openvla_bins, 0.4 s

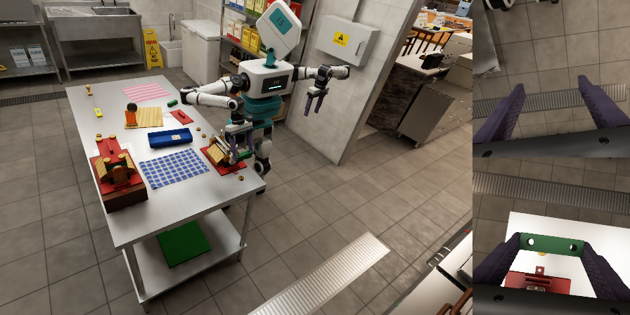R 36 -15 1307, 15 92 37, -84 32 -45, 88. L 457 -275 1572, -10 77 63, 83 -29 48, 80. Base. Camera 1005, 10 -77 -63

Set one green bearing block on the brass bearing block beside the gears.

128 128 128 128 128 128 155 128 128 128 128 128 128 160 97 128 128
